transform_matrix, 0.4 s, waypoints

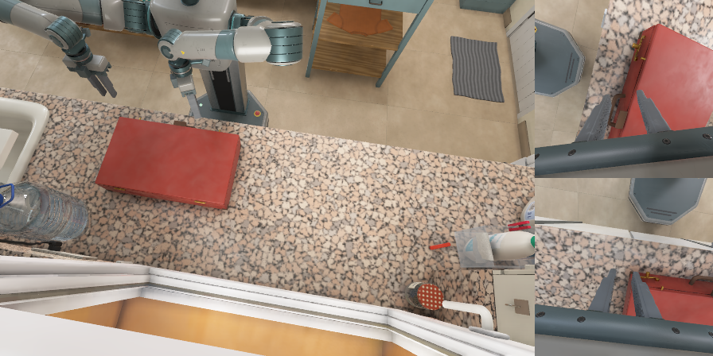R 403 -264 1069, 9 0 -100, 0 100 0, 30. L 414 77 1061, 24 10 -97, 87 43 26, 49. Base. Camera 941 426 1987, -31 -4 -95, -17 99 1
right matrix: -0.996 -0.002 0.091 0.403 -0.002 1.000 0.004 -0.264 -0.091 0.004 -0.996 1.069; gripper: 0.030
left matrix: -0.440 0.866 0.238 0.414 0.898 0.429 0.100 0.077 -0.015 0.258 -0.966 1.061; gripper: 0.049
base: 0.000 0.000 0.000

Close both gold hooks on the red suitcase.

right matrix: -0.990 -0.002 0.139 0.405 -0.001 1.000 0.005 -0.232 -0.139 0.004 -0.990 1.049
left matrix: -0.710 0.678 0.192 0.410 0.698 0.714 0.059 0.134 -0.097 0.176 -0.980 1.057; gripper: 0.045
